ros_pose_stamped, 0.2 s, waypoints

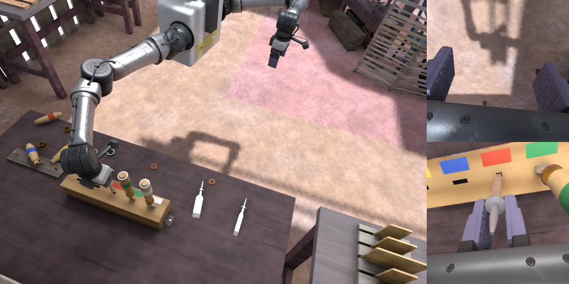R 189 -835 192, -4 20 -98, 98 18 0, 19. L 449 2 277, 0 0 -100, 0 -100 0, 94. Base. Camera 678 -1064 983, -26 56 -79, 87 49 6
right_pose: {position: {x: 0.1894, y: -0.8349, z: 0.1920}, orientation: {x: -0.637, y: -0.764, z: -0.066, w: 0.079}}
right_gripper: {position: 0.0190}
left_pose: {position: {x: 0.4486, y: 0.0024, z: 0.2765}, orientation: {x: 1.000, y: 0.000, z: 0.000, w: 0.000}}
left_gripper: {position: 0.0940}
base: {forward: 0.0000, left: 0.0000, turn_left: 0.000}

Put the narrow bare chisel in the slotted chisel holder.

right_pose: {position: {x: 0.1900, y: -0.8357, z: 0.1864}, orientation: {x: -0.637, y: -0.764, z: -0.065, w: 0.080}}
right_gripper: {position: 0.0099}
left_pose: {position: {x: 0.4487, y: 0.0024, z: 0.2766}, orientation: {x: 1.000, y: 0.000, z: 0.000, w: 0.000}}
